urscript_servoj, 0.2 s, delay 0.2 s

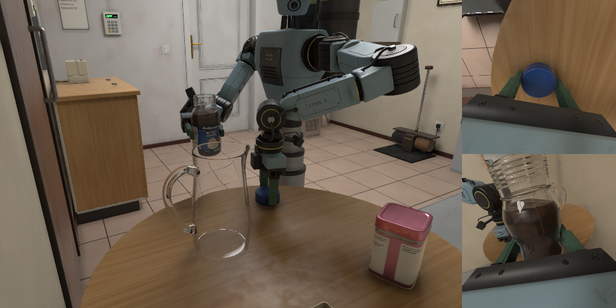R joints 40 -8 -47 73 -101 36 -52, 479 246 156, 19 97 -11, 98 -20 -1, 73. L joints 83 74 -104 106 82 -71 17, 383 414 21, 0 0 -100, 27 96 0, 64. Torso joints 204. Camera 810 1027 402, -43 -83 -34, -89 46 -1
servoj([0.7003, -0.1390, -0.8210, 1.2757, -1.7646, 0.6348, -0.8999]) # right
rq_move(85) # right
servoj([1.4444, 1.2996, -1.8095, 1.8485, 1.4319, -1.2332, 0.3041]) # left
rq_move(107) # left
set_torso([0.204])

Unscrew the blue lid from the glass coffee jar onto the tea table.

servoj([0.7001, -0.1382, -0.8208, 1.2788, -1.7642, 0.6341, -0.8991]) # right
rq_move(111) # right
servoj([1.4389, 1.2976, -1.8109, 1.8484, 1.4280, -1.2273, 0.3074]) # left
rq_move(52) # left
